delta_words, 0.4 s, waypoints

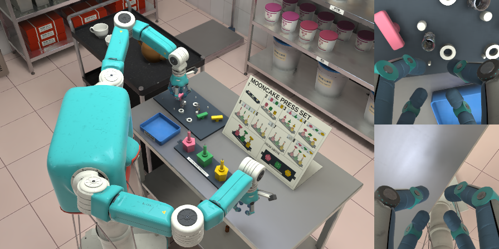R 199 1236 812, -1 100 0, -92 -1 -39, 27, tips 0 -20 123, 20 0 123, 0 20 123, -20 0 123. L -44 1232 1433, 0 100 0, 97 0 -25, 34, tips 0 24 123, 24 0 123, 0 -24 123, -24 0 123. Base. Camera 1339, 0 71 71, 100 1 0

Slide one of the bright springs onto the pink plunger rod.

R right 0 tipaway 0 open 1t500500500i500500500m500500500r500500500 L left 21 down 26 away 120 ccw 7 open 1t500500500i500500499m500500499r500500500 B500500500
